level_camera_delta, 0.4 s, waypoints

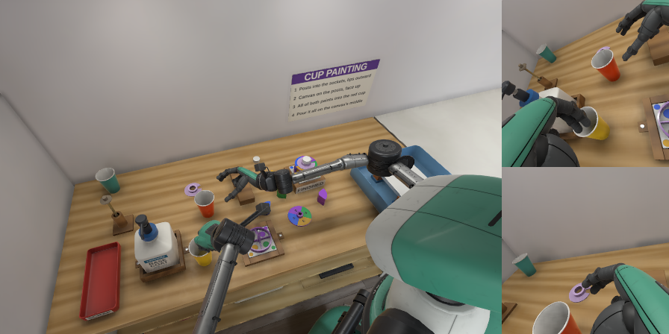R -114 729 600, -83 50 -25, -30 -1 95, 84, tips 15 -3 125, 24 96 126, 6 96 126, -10 40 66, -22 39 60. L -98 675 346, 5 100 -3, 70 -6 -71, 60, tips 15 -9 125, 24 -84 125, 6 -84 126, -10 -40 66, -21 -39 60. Base. Camera 848, -2 72 69, 100 3 0

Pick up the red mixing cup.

R488516495500500500497t500502500i499500500m500499500r500500500l500500500 L500500500500499500501t499500500i500500500m500500500r500500500l500500500 B500500500
